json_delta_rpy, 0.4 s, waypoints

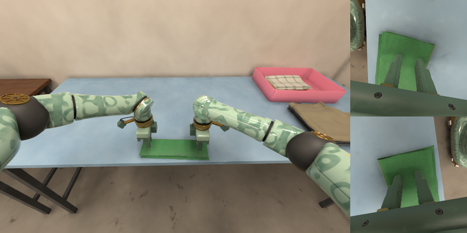R 548 -106 35, -1 -2 -100, -100 3 1, 24. L 563 116 37, 0 -1 -100, 100 -3 0, 24. Base. Head 0 42. Camera 161 0 552, 74 0 -67, 0 -100 0

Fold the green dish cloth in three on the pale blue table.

{"right": {"position": {"x": 1.2, "y": 0.0, "z": -14.2}, "rotation": {"roll": 0.1, "pitch": -0.2, "yaw": 0.1}}, "left": {"position": {"x": 2.4, "y": -0.9, "z": -14.8}, "rotation": {"roll": 0.0, "pitch": -0.3, "yaw": 0.0}}, "head": {"pan": 0.0, "tilt": -0.1}}
